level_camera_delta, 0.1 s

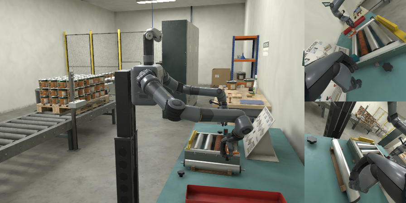R 399 554 1285, 1 100 -1, -36 1 93, 28, tips 17 24 124, 25 69 125, 6 70 124, -14 43 57. L 534 534 1849, 2 100 0, -2 0 100, 31, tips 17 -24 123, 26 -71 125, 6 -71 124, -13 -40 67. Base. Camera 666, 0 19 98, 100 1 0

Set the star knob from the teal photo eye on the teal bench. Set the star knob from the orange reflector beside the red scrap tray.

R469518459500494500485t501507499i500496499m500495499r500500500 L495484449500520501502t500501500i500499500m500499500r500500500 B500500500
